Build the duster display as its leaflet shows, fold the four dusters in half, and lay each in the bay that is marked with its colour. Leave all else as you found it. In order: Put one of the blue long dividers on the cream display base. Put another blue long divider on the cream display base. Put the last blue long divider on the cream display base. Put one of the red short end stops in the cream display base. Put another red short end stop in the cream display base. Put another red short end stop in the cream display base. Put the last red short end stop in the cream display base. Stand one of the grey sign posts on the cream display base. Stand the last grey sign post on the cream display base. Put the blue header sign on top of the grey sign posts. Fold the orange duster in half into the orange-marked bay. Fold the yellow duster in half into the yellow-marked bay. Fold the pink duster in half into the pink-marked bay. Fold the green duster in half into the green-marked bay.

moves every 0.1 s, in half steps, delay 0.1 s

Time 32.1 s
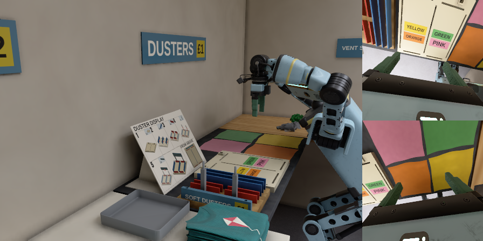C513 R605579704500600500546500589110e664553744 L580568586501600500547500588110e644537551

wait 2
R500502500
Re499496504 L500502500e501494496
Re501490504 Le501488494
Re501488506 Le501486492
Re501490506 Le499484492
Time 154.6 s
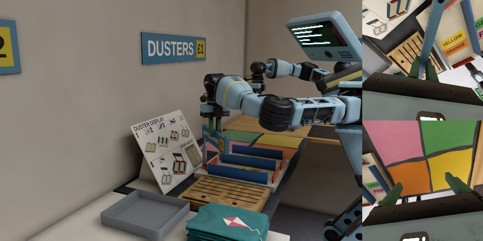C513 R606579706500600499546500589110e682531716 L530584564500600501598500520015e570549502

L506492574500528500500e483494560
L506490574502528502500e485492561
L508496574500528500500e490494559
L508496576500528500500
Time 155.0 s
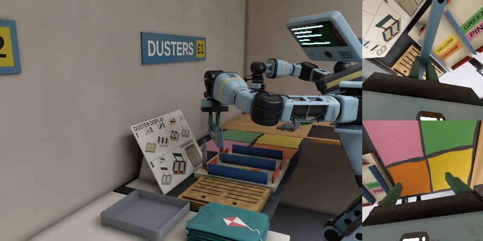C513 R606579706500600499546500589110e682531716 L532582580499600501600501499015e567548516

L508498576500528500500
L508498576502526502500
L508500576502526502500
L506500576500528500500
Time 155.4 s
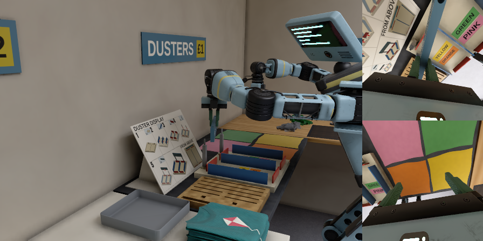C513 R606579706500600500546500589110e682531716 L534582597499600501598501479015e566547531

L506500572500526500500
L507500568500524500500
L506500557500522500500
L504502547500518502500
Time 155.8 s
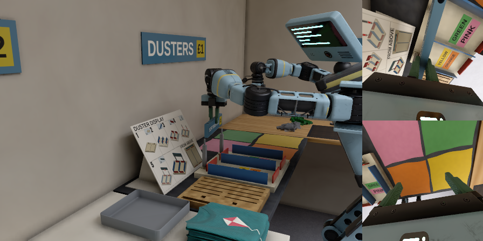C513 R606579706500600499546500589110e682531716 L535582612500600501591500460015e568546546

L502508533502512502500
L501514518
L501516506500502500500
L500512502
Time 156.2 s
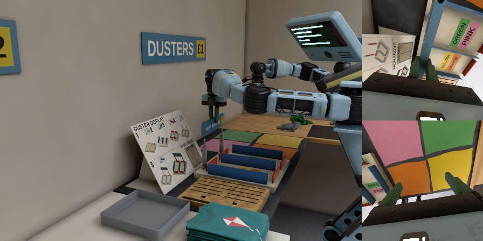C513 R606579706500600499546500589110e682531716 L535584619499600501588501453015e569547550

hold
hold
hold
L500502498
L501504496500500498500
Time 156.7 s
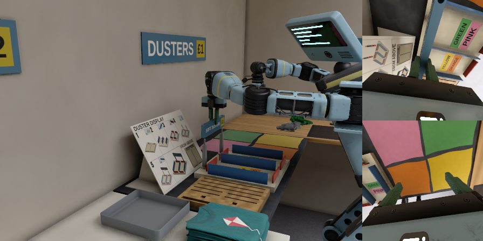C513 R606579706500600499546500589110e682531716 L535585619499600501588501452015e569547550

L503508496e499498494
L502510498
L500512500
L500514500
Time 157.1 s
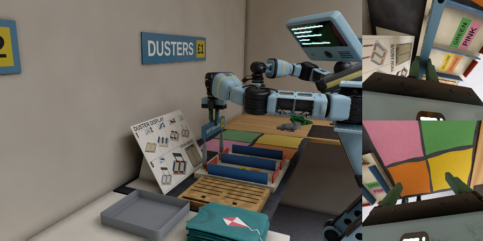C513 R606579706500600499546500589110e682531716 L536588618500600501588500453015e569548549

L500512500
L500512500
L500512500
L502512500
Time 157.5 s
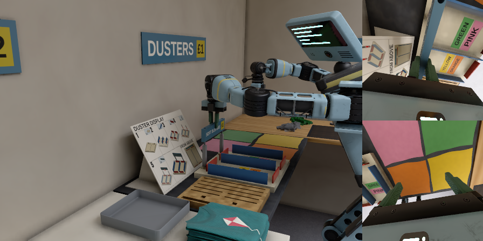C513 R606579706500600499546500589110e682531716 L536591618500600501588500453015e569549549

L500514500
L500512500
L500512500
L500512500
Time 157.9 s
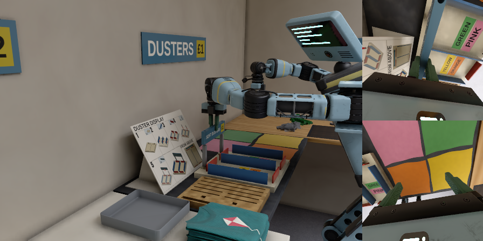C513 R606579706500600499546500589110e682531716 L536593618500600501588500452015e569551549

L500510500
L500506500
hold
hold
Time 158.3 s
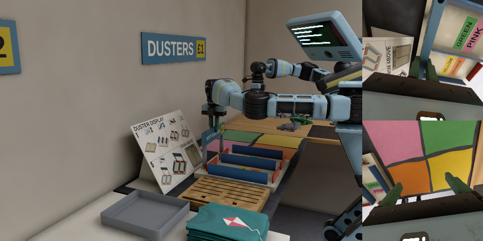C513 R607579706500600499546500589110e682531716 L536595618500600501588501453015e569551549

L500502500
L500500500500500500525
hold
hold
hold
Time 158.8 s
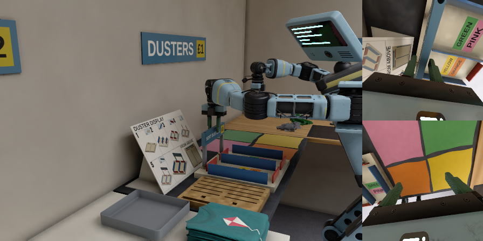C513 R606579706500600499546500589110e682531716 L536595618500600501588501453040e569551549

hold
hold
R500502498500500500460 L500494500500500500510
R499504496500500500460 L500486500
R499508494500500500460 L500472500
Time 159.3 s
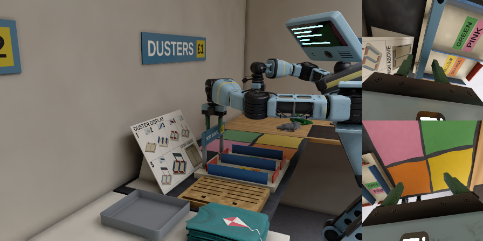C513 R606579705500600499546500589089e682531716 L536593618500600501588501453050e569551549

R497512492500500500461 L502460500
R498516488500502500500 L510450503500498500500
R498518484 L521448509500492500500
R497522479 L540468516500482500500
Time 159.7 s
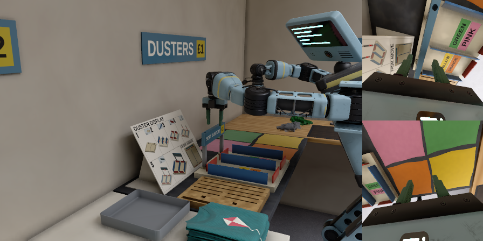C513 R606582703500600500547500588050e681532716 L538584619500600501589501455050e569546550

R495524479 L559492522500474498500e500494500
R495526479500502500500 L569508526498470498500
R495524479 L571508528500470500500
R495524479500502500500 L573512528500470500500
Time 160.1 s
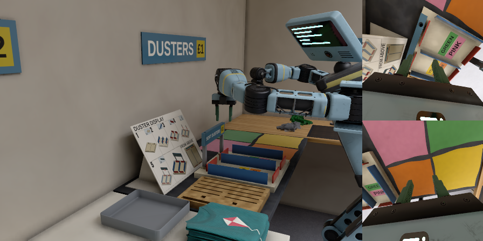C513 R605588698500600500548500588050e679534716 L552583624500600501597500475050e569546550

R495524479 L573512526500468498500
R495524477 L571510526500468498500
R495524477500502500500 L571510528500468500500
R497524479 L573510528500470500500e507498523
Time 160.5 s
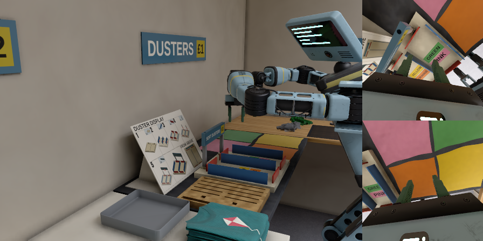C513 R603593693500600500549500587050e677536715 L568586630500600501600500499050e570549554

R497526479 L573510528500470498500e509482525
R497526479 L573510528500468498500e511484526
R495524481500502500500 L573510528500468500500
R495528481 L573512526500468500500
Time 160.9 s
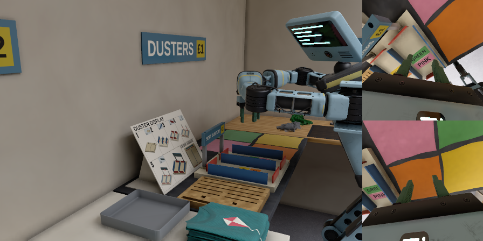C513 R603599689500600500550500587050e675538715 L584588636500600501597500522050e573547560

R496526483500502500500 L573512526500468498500
R496526483 L573510528500470498500
R496528483 L573510528500470500500
R498530486500502500500 L573510528500468500500
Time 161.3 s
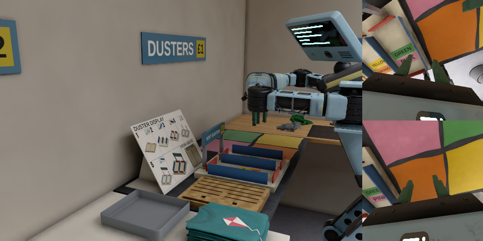C513 R602605685500600500550500586050e672541714 L601591642500600501589500545050e577548569

R498530488e490506497 L571512526500468498500e524498542
R498530488 L569514526500470498500
R496530487 L567514526500470500500
R497530490 L563518523500468500500
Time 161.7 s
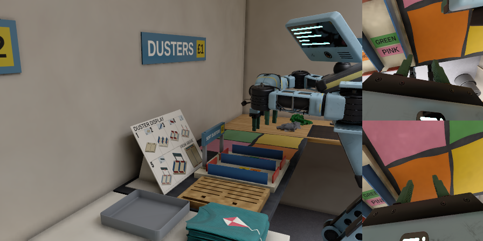C513 R601612682500600500551500586050e670543713 L616593648500600501576499565050e583549578

R499532492 L559524522500468500500
R497530492 L552530519500470500500
R497532494 L548536517500470498500
R499532494 L544544516500476498500
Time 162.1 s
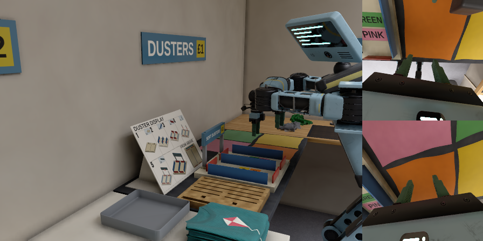C513 R600619680500600500551500586050e668546712 L628600652501600501559499581050e589552585

R499532496 L542554516500484500500
R499532496 L539568513500492500500
R501532496 L531578510
R500530498 L519578507
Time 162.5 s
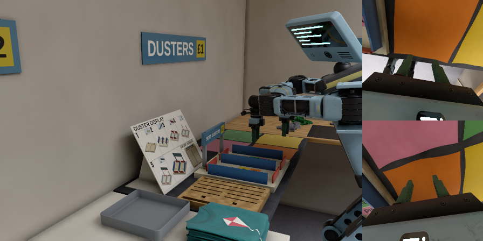C513 R600626679500600500551500586050e667550712 L636615655501600500552499585050e594561590

R498526500 L512572504
R500522500 L504560503
R500518500 L500546500
R500512500 L500530500
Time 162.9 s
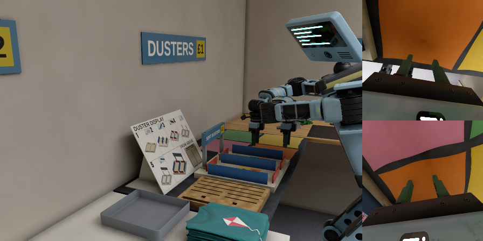C513 R600631679500600500551500586050e666553711 L638628656501600500552499585050e596568590

R500506500 L500518500
R500502500
hold
hold
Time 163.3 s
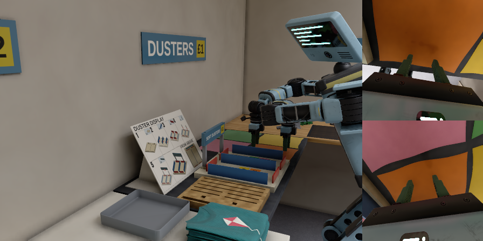C513 R600632679500600500551500586050e666553711 L638630656501600501552499585050e597569590

R500504500 L500502500
R500506500 L500506500
R500510500e496498497 L500512500
R500516498 L500516500
R500518498 L500518502
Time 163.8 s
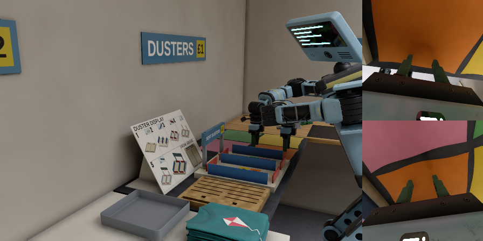C513 R600633679500600500551500586050e665553711 L638632656501600501552499585050e597571590

R500518498 L502520502
R500516500 L502518500
R500516500 L500518500
R500512500 L500514500
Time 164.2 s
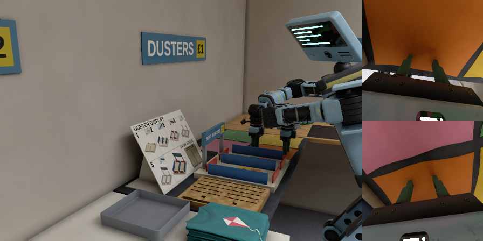C513 R600637679500600500551500586050e665556710 L638636656501600501552499585050e598573590

R500508500 L500508500
hold
hold
L500502500
R502504500502500500492 L500504500500500500490
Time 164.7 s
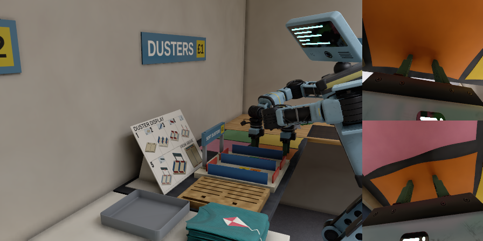C513 R600639678500600500551500586050e665556710 L638638656501600501552499585050e598573590

L500504500500500500490
L500502500500500500490
R502504502 L502502502500500500503
R502504502500502500494 L502504502500500500496
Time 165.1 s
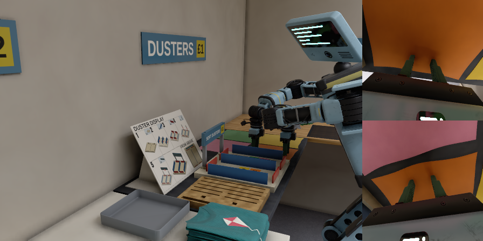C513 R600639678500600501551500586042e665556710 L638638656501600500552499585044e598573590

hold
hold
hold
R502504502500500498494 L500502500500500500492
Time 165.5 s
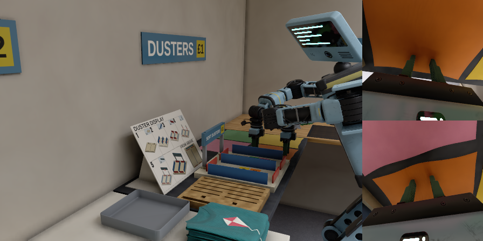C513 R600639678499600501552500586037e665556710 L638638656501600500552499585037e598573590

hold
hold
R502504502500500500493 L500502500500500500495
hold
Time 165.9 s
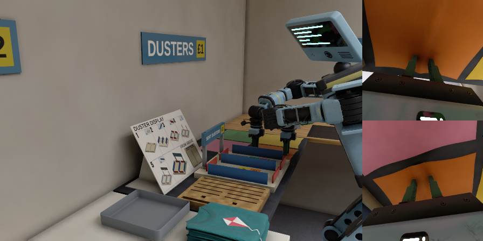C513 R600639678500600500551500586025e665556710 L638638656500600500552499585025e598573590

hold
R500504502500500498493 L500502500500500500492
hold
hold
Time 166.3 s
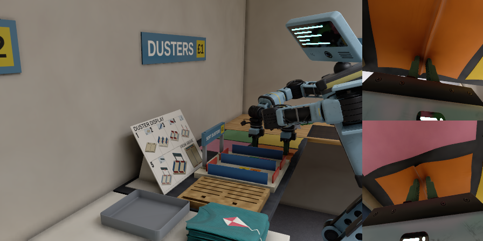C513 R600639678500600500551500586018e665556710 L638638656500600500552500585017e598573590

hold
R502504500500500500494 L500502502500500500495
hold
R502504502
R502504502500502500494 L500502500500500500494
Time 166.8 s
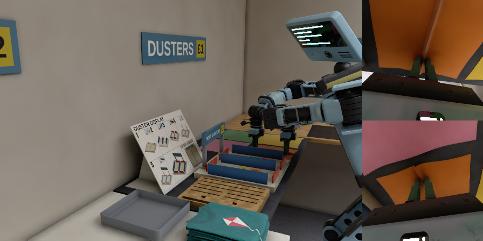C513 R600639678500600500551500586013e665556710 L638638656500600500552500585013e598573590

R502504502500502500494 L500502500500500500494
L498504500500500500495
R500504500500500500495
hold
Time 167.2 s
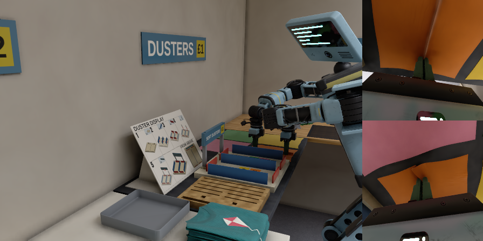C513 R600639679500600500552500586002e665556710 L638638656500600501553499585002e598573590

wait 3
R500500500 L498500500
R500496500 L498494500
R500486500 L500486500
R500476500 L500476500
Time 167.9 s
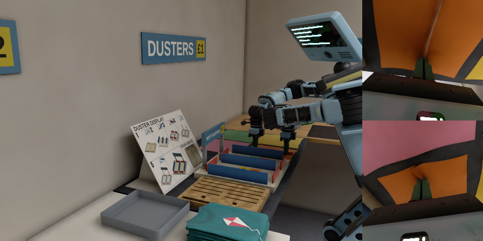C513 R600637679500600500552500586002e665555711 L638636656500600500552500585002e598573590

R500466500 L500466500
R500460500 L500460500
R500454498 L500454500
R502452498500500498500 L502452500e494470501
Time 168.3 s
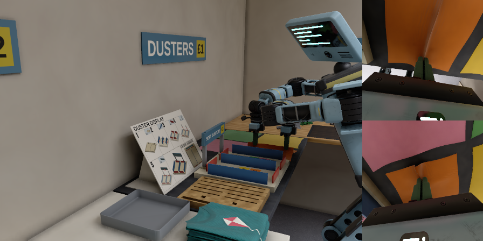C513 R600629679499600500552500586002e666551711 L638628656500600500552500585002e597569590

R500450500 L500450500e494468503
R500452500 L500450500e494474501
R500452500 L500450502500500498500e496476501
R498448500 L500450502
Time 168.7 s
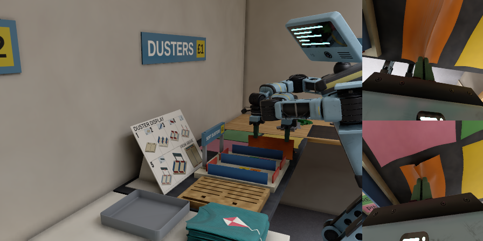C513 R600618678500600500552500586002e668546712 L638617656500600501553499585002e596562591

R500450498 L502450500500498500500
R500450498500498500500e502472498 L502450500
R500450498500496500500e504470499 L502450502500498500500
R498450498500496500500 L500454502500496500500e503486505
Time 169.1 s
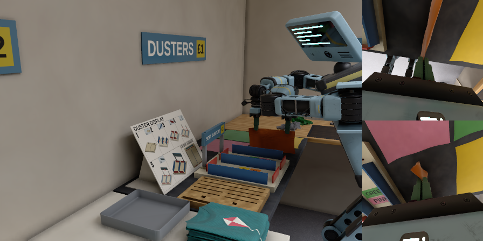C513 R600606678500600500550500586002e669540712 L638605656500600501551499586002e596557592

R498452498500496500500 L500472500e504500503
R498454498500496500500 Le500498500
R500472500
hold
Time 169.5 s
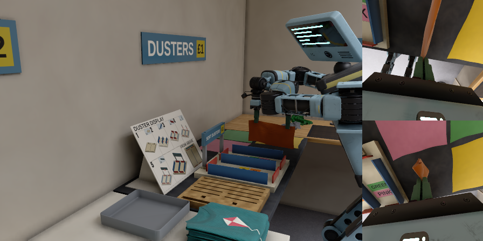C513 R600597678500600500548500588002e669536711 L638602656500600501550499586002e596556592

hold
hold
hold
hold
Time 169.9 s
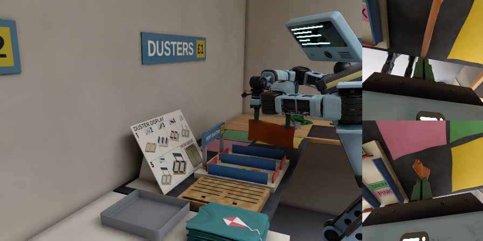C513 R600597678500600500548500588002e669536711 L638602656500600501550499586002e596556592

hold
hold
hold
hold
